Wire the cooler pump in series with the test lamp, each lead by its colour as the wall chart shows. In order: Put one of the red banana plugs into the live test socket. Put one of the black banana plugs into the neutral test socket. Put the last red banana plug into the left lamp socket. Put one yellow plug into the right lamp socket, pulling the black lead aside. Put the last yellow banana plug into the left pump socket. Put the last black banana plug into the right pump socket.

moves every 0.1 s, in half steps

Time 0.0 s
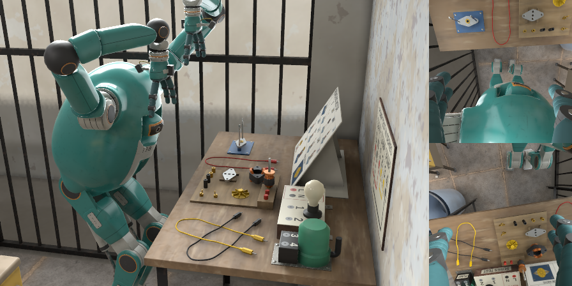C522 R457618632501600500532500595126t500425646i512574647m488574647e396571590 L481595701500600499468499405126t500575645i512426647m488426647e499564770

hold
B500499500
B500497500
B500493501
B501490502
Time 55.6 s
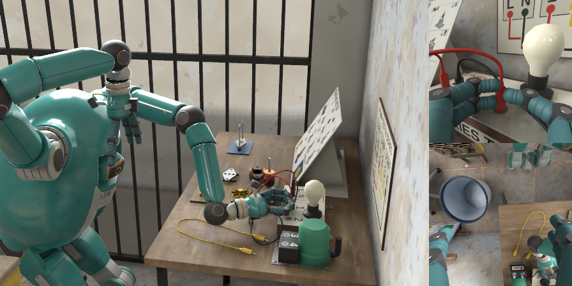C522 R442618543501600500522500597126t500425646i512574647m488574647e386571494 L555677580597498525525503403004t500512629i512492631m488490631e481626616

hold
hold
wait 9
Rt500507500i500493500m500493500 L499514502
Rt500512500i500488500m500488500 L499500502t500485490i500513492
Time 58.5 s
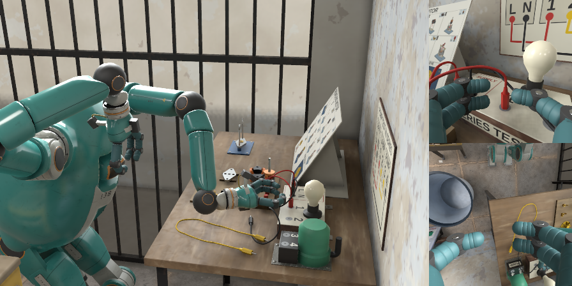C522 R447628534511597524526474593032t500472629i512522631m488522631e385595477 L547670582596505527527502404029t500524629i512478630m488478631e482612618

R545584474536498482500t500505500 L491438592484488537500t500518513i500478516m500478516
R557584484530494481500t500505499i500498499m500498499 L489442605484488544500t500515514
R564574494521494481500t500502500i500499500m500499500 L489442600489490544500i500493506m500491507
R563562503514494485500t500501499i500498499m500498499 L492444586493492539500t500504504i500498502
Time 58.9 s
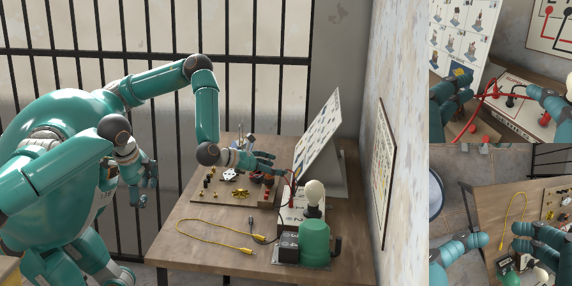C522 R459645531522586546517451585026t500478629i512520630m488520630e385622470 L545657603588536532534501406071t500544644i512456646m488455646e487589642

R559546508507496490500t500500501i500501500m500501500 L503458560498494526500m500500501
R554534509503498495500 L511476535501496512500m500501500e493474537
R547526508502498496500e529472504 L511490514t500501500
R541520507e543518499
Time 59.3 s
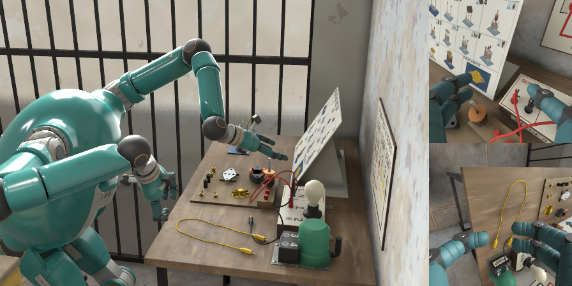C522 R469652532525583549513447584026t500478630i512521630m488521630e390616471 L546651611582546534536505407073t500545645i512455647m488454647e486582653

R544522511500500500500 L501500498500500500500
R558530518496500503500
R575538529495500506500
R588538538493502510500
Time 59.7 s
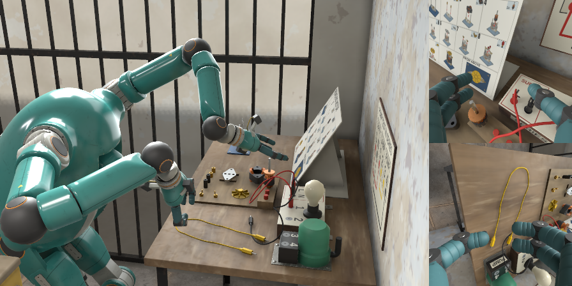C522 R483659536523584549513448584027t500478630i512521630m488521630e407629472 L547651611582546534536505407074t500546646i512455647m488455647e486581652

R594540545489506512500
R593540552484510514500
R589542554478512516500
R585544553474516516500
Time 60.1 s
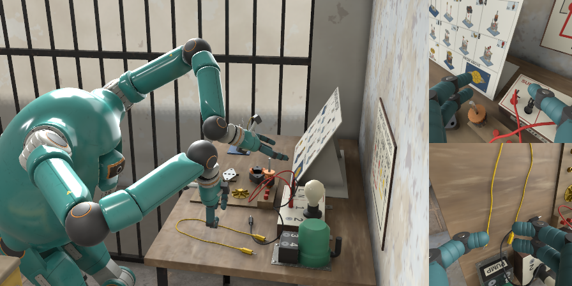C522 R503668547515591538524459588027t500478630i512521630m488521630e435637485 L547651611582546534536505407074t500546646i512455647m488455647e486581652

R583548549470520514500
R577552544467524512500
R569550537464528509500
R556542526469526504500
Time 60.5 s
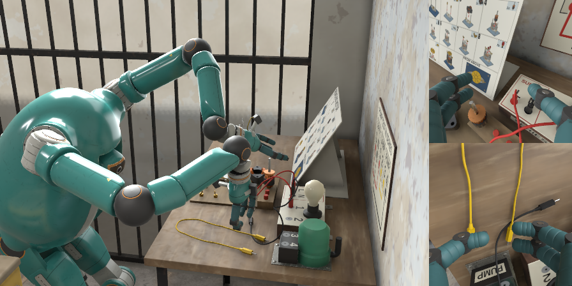C522 R518677555510598517539480590027t500478630i512521630m488521630e455637504 L547651611582546534536505407074t500546646i512455647m488455647e486581652

R544532516473522500500
R529522506483516498500
R514510503490508497500
R506504501495504497500 L500500500
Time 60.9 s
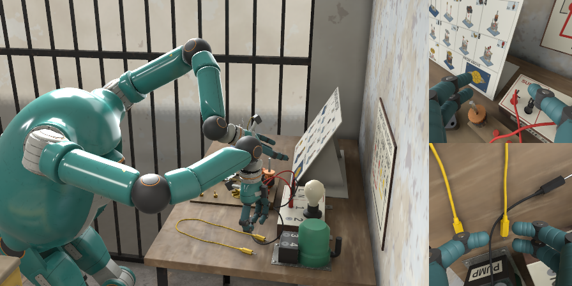C522 R527683558510599498552496585027t500478630i512521630m488521630e462636514 L547651611582546534536505407074t500546646i512455647m488455647e486581652

R503502499498502499500
hold
hold
R504516505
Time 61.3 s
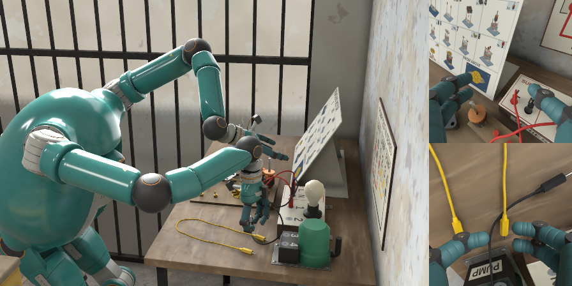C522 R527684558511599497553497585027t500478630i512521630m488521630e462636515 L547651611582546534536505407074t500546646i512455647m488455647e486581652

R509532509500498500500
R507536508
R505530507
R507522508
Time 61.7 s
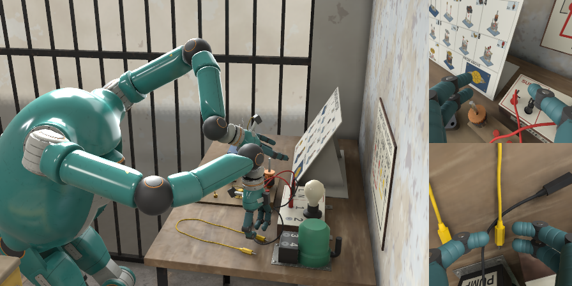C522 R529690559511599497552497585027t500478630i512521630m488521630e462639517 L547651611582546534536505407074t500546646i512455647m488455647e486581652

R509514513
R510506516
R509500513
R504498505
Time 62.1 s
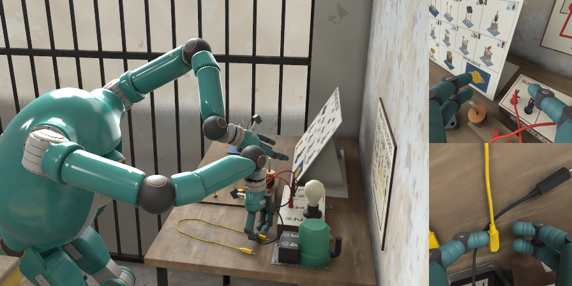C522 R531692562511599497552497585027t500478630i512521630m488521630e464639520 L547651611582546534536505407074t500546646i512455647m488455647e486581652

R499498497
hold
R498498499
hold
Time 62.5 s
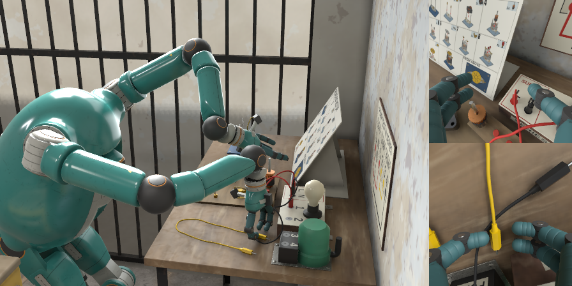C522 R531692562511599497552497585027t500478630i512521630m488521630e464639520 L547651611582546534536505407074t500546646i512455647m488455647e486581652

hold
R499502497t500502500i500498501m500498501
R496504495502498501500t500503499i500499500m500499500
R496506495t500502500i500498500m500498500
R499506497t500503499i500498499m500498499
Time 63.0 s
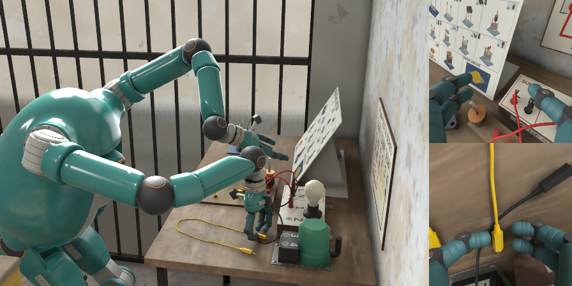C522 R530692561510599498552496586023t500480629i512520631m488520631e463640519 L547651611582546534536505407074t500546646i512455647m488455647e486581652

Rt500499500i500499500m500499500
R500502500t500502499i500498499m500498499
Rt500503500i500496500m500496500
Ri500496500m500496500
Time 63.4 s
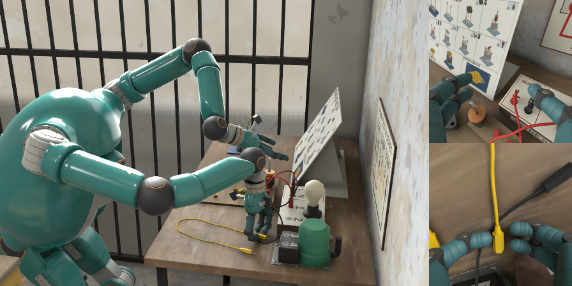C522 R530693561510599498552496586019t500482629i512518630m488518630e463640519 L547651611582546534536505407074t500546646i512455647m488455647e486581652

Rt500503501i500496501m500496501
Rt500503501i500496501m500496501
Rt500503500i500495500m500495500
Rt500504500i500495500m500495500
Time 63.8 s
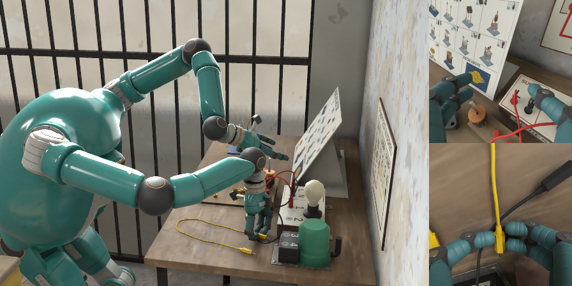C522 R530693561510599498552496586011t500485630i512513631m488513631e463640519 L547651611582546534536505407074t500546646i512455647m488455647e486581652

Rt500504500i500495500m500495500
Rt500499500i500495500m500499500
Ri500495500m500500499
Rt500503498i500498499m500496498
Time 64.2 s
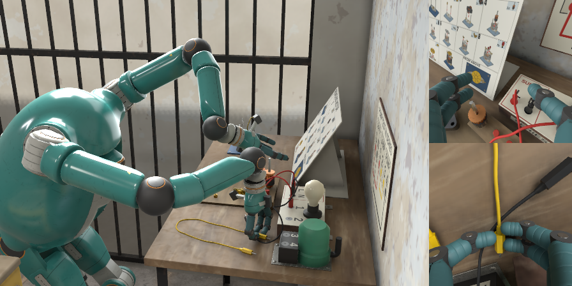C522 R530693561510599498552496586006t500486630i512508631m488511631e463640519 L547651611582546534536505407074t500546646i512455647m488455647e486581652

Rt500507496i500497497m500494497
hold
Rt500507496i500496497m500494497
R500496500t500507496
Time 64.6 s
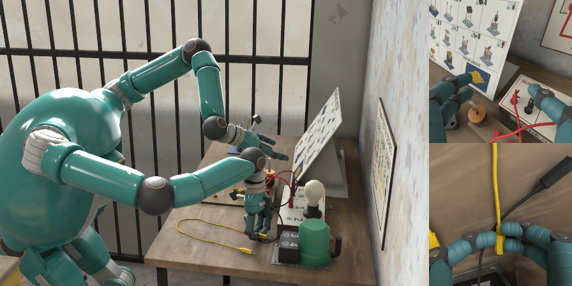C522 R530693561510599498552496586005t500487630i512508631m488510631e463640519 L547651611582546534536505407074t500546646i512455647m488455647e486581652

R500488500t500508496i500495497m500493497
R500476500
R500466500
R500466500
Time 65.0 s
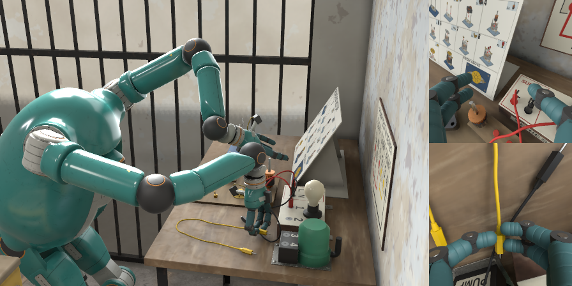C522 R530689561510599498552496586005t500487630i512508631m488510631e463638519 L547651611582546534536505407074t500546646i512455647m488455647e486581652

R500470500
R500482500
hold
hold
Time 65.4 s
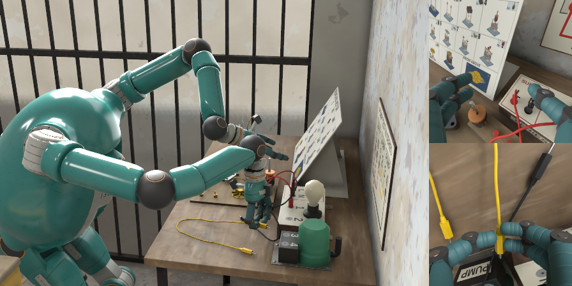C522 R530684561510599498552496586005t500487630i512508631m488510631e464636519 L547651611582546534536505407074t500546646i512455647m488455647e486581652

R500490500502498496500t500510494i500493496m500491495
R498476499506492492500t500512492i500491495m500489494
R496460498512476486500t500513492i500491494
R495450497512460481500i500490494m500488494
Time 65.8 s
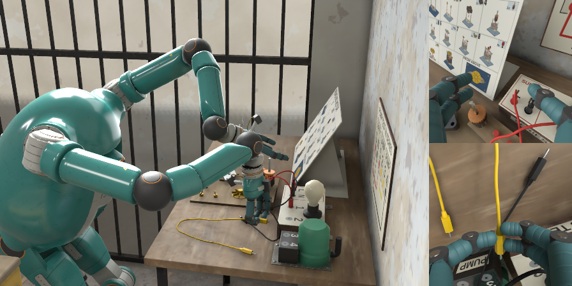C522 R530679561516599504544490589004t500487630i512508631m488510631e462635514 L547651611582546534536505407074t500546646i512455647m488455647e486581652

R497448496509442478500t500514491m500488493
R497450496506428474500i500489493m500487493
R499452497506424471500
R500456496502424470500t500515490i500488493
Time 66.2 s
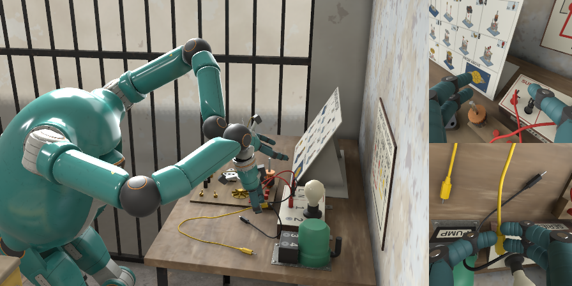C522 R529668561529594520494481598004t500488630i512508631m488510631e456633504 L547651611582546534536505407074t500546646i512455647m488455647e486581652

R503458495499426466500i500488492m500486492
R503460495497428462500t500516489
R504460493495428461500
R506460492492430458500
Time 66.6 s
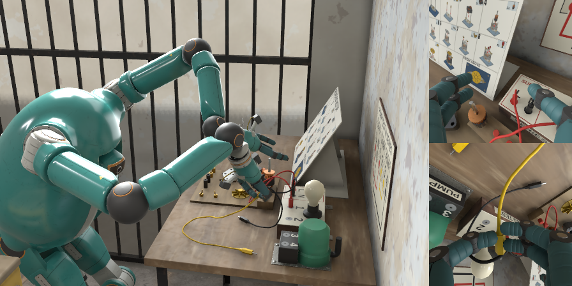C522 R530659560539585536440494580004t500488630i512508631m488510631e450633497 L547651611582546534536505407074t500546646i512455647m488455647e486581652

R508462493491432455500
R508464493489434452500
R509464491488436449500
R512464490485440445500
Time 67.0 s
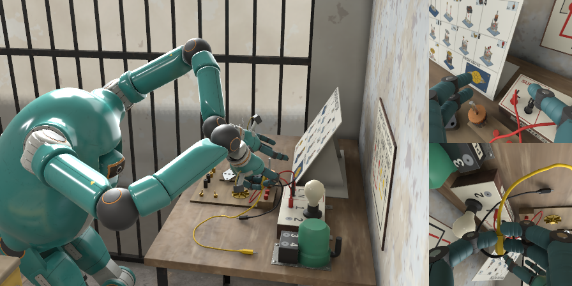C522 R532650559546573550413527542004t500488630i512508631m488510631e445634493 L547651611582546534536505407074t500546646i512455647m488455647e486581652

R514466489483442444500
R516466490481444441500
R521470490480448438500
R525472490478452437500
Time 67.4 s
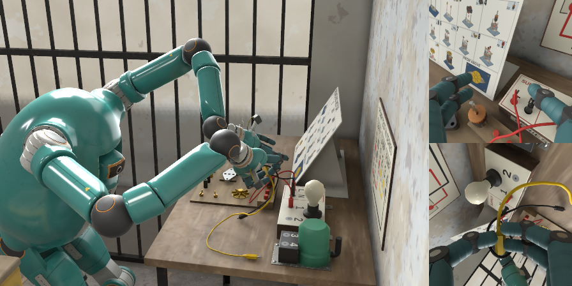C522 R536642557553560560425566500004t500488630i512508631m488510631e443638491 L547651611582546534536505407074t500546646i512455647m488455647e486581652

R530478495475456434500
R535486502475458431500
R536504509471462429500
R533518515469468428500
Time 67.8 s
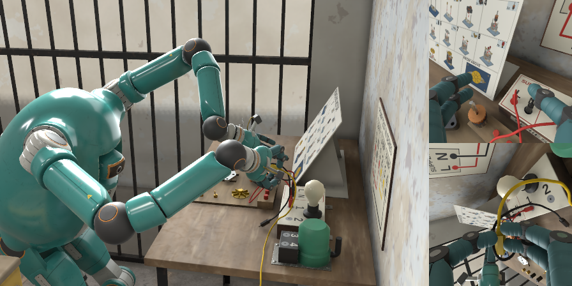C522 R543639557559544567471590467004t500488630i512508631m488510631e444644493 L547651611582546534536505407074t500546646i512455647m488455647e486581652

R527530518467472427500
R523536521465476428500
R520540519461482426500
R516546517459486425500
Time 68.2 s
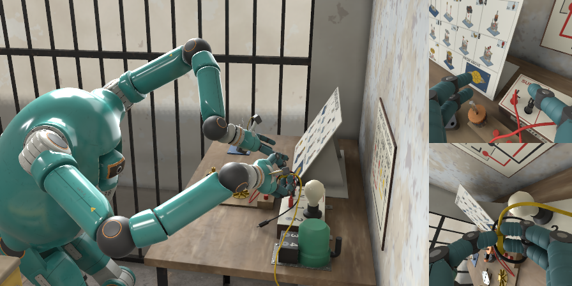C522 R548646561567528569525578443004t500488630i512508631m488510631e443655497 L547651611582546534536505407074t500546646i512455647m488455647e486581652

R512550515459488427500
R509552513455492430500
R508556511454498432500
R506556510457502435500
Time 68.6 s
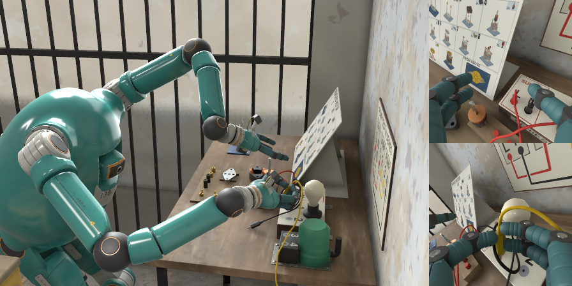C522 R551657563575513565559533426004t500488630i512508631m488510631e439668502 L547651611582546534536505407074t500546646i512455647m488455647e486581652

R504552506461502449500
R501546503469500464500
R502534501483500480500
R500520500
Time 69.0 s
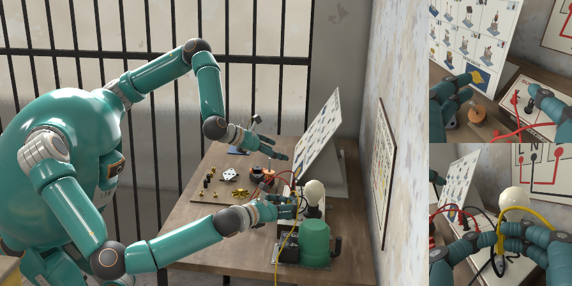C522 R552666564578506562562500422004t500488630i512508631m488510631e435677507 L547651611582546534536505407074t500546646i512455647m488455647e486581652

R500510500
hold
hold
hold
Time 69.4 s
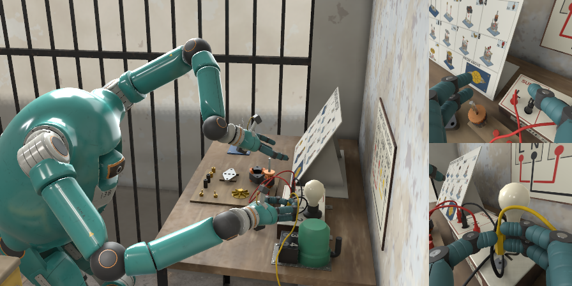C522 R552668564578506562562499422004t500488630i512508631m488510631e435678508 L547651611582546534536505407074t500546646i512455647m488455647e486581652

hold
hold
hold
hold
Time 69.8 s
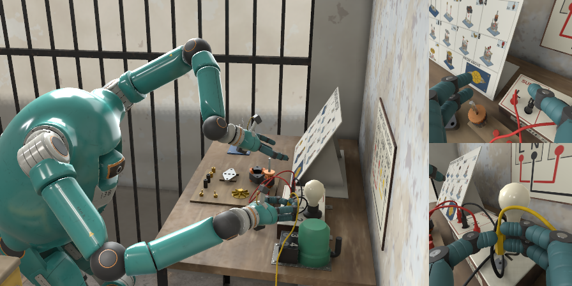C522 R552668564578506562562499422004t500488630i512508631m488510631e435678508 L547651611582546534536505407074t500546646i512455647m488455647e486581652

hold
hold
hold
hold
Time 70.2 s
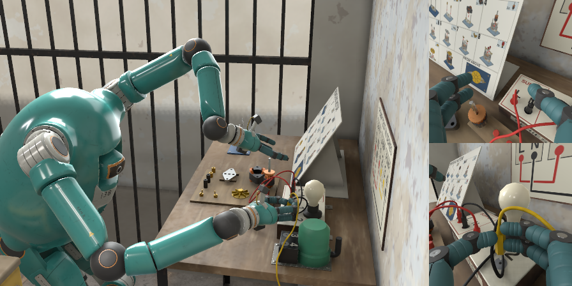C522 R552668564578506562562499422004t500488630i512508631m488510631e435678508 L547651611582546534536505407074t500546646i512455647m488455647e486581652

hold
hold
hold
hold
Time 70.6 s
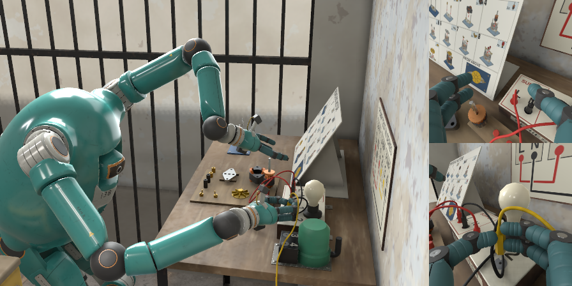C522 R552668564578506562562499422004t500488630i512508631m488510631e435678508 L547651611582546534536505407074t500546646i512455647m488455647e486581652

hold
hold
hold
hold
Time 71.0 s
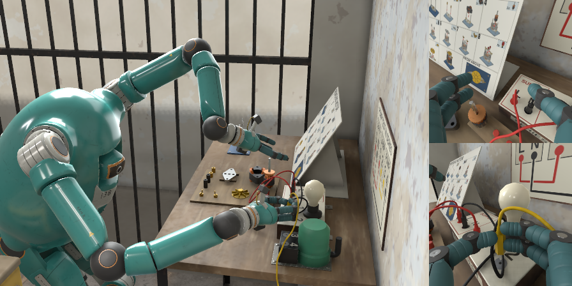C522 R552668564578506562562499422004t500488630i512508631m488510631e435678508 L547651611582546534536505407074t500546646i512455647m488455647e486581652

hold
hold
hold
hold
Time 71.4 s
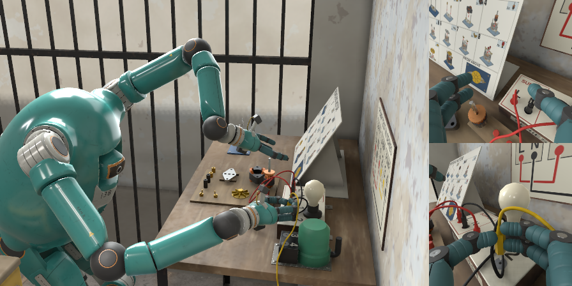C522 R552668564578506562562499422004t500488630i512508631m488510631e435678508 L547651611582546534536505407074t500546646i512455647m488455647e486581652

hold
hold
hold
hold
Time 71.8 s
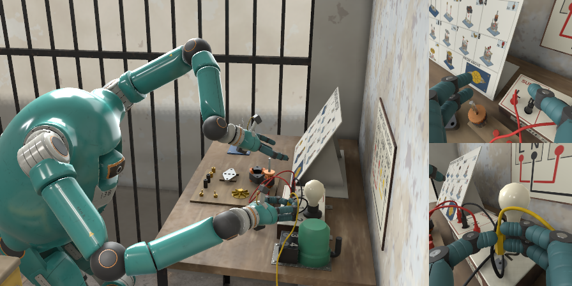C522 R552668564578506562562499422004t500488630i512508631m488510631e435678508 L547651611582546534536505407074t500546646i512455647m488455647e486581652

hold
hold
hold
hold
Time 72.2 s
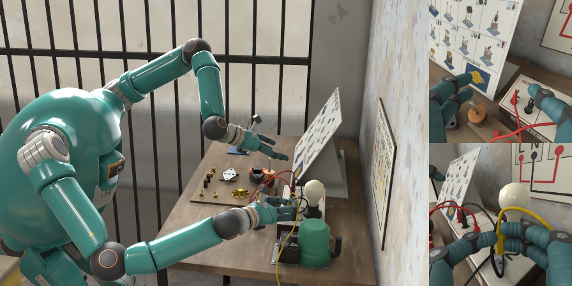C522 R552668564578506562562499422004t500488630i512508631m488510631e435678508 L547651611582546534536505407074t500546646i512455647m488455647e486581652

hold
hold
hold
hold
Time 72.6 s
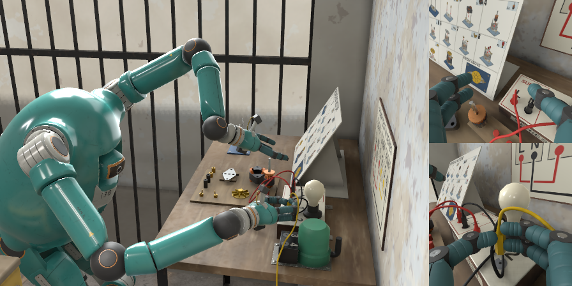C522 R552668564578506562562499422004t500488630i512508631m488510631e435678508 L547651611582546534536505407074t500546646i512455647m488455647e486581652

hold
hold
hold
hold
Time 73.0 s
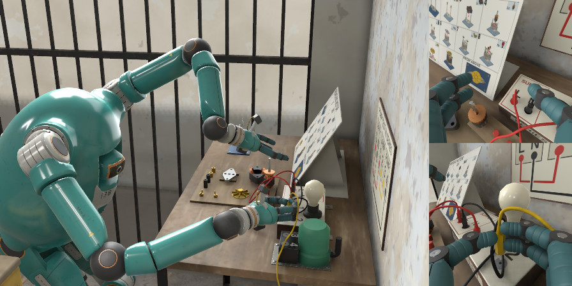C522 R552668564578506562562499422004t500488630i512508631m488510631e435678508 L547651611582546534536505407074t500546646i512455647m488455647e486581652

hold
hold
hold
hold
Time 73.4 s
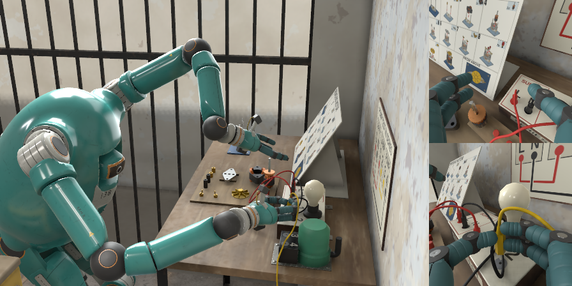C522 R552668564578506562562499422004t500488630i512508631m488510631e435678508 L547651611582546534536505407074t500546646i512455647m488455647e486581652

hold
hold
hold
hold
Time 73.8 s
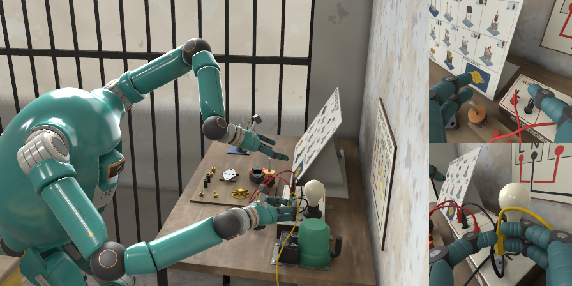C522 R552668564578506562562499422004t500488630i512508631m488510631e435678508 L547651611582546534536505407074t500546646i512455647m488455647e486581652

hold
hold
hold
hold
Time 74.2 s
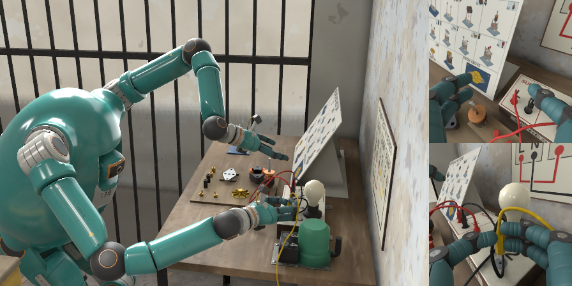C522 R552668564578506562562499422004t500488630i512508631m488510631e435678508 L547651611582546534536505407074t500546646i512455647m488455647e486581652

hold
hold
hold
hold
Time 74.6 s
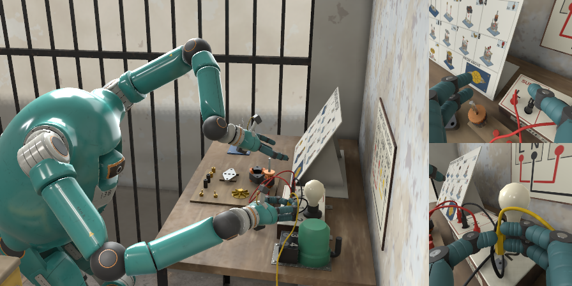C522 R552668564578506562562499422004t500488630i512508631m488510631e435678508 L547651611582546534536505407074t500546646i512455647m488455647e486581652

hold
hold
hold
hold
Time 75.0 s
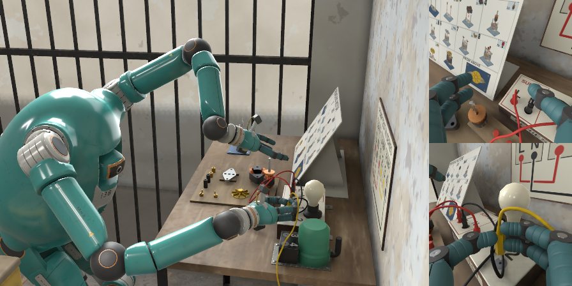C522 R552668564578506562562499422004t500488630i512508631m488510631e435678508 L547651611582546534536505407074t500546646i512455647m488455647e486581652

hold
hold
hold
hold
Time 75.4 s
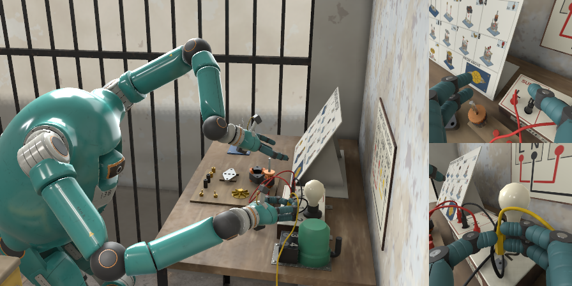C522 R552668564578506562562499422004t500488630i512508631m488510631e435678508 L547651611582546534536505407074t500546646i512455647m488455647e486581652

hold
hold
hold
hold
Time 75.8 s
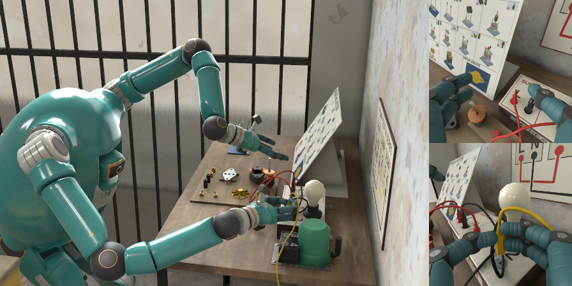C522 R552668564578506562562499422004t500488630i512508631m488510631e435678508 L547651611582546534536505407074t500546646i512455647m488455647e486581652

hold
hold
hold
hold
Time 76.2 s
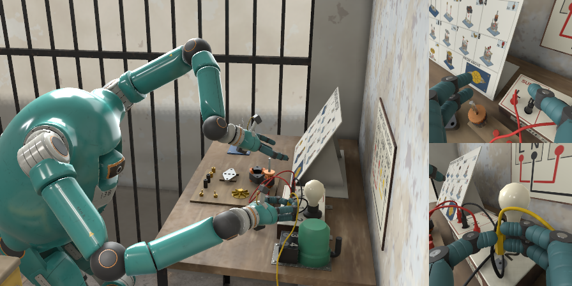C522 R552668564578506562562499422004t500488630i512508631m488510631e435678508 L547651611582546534536505407074t500546646i512455647m488455647e486581652

hold
hold
hold
hold
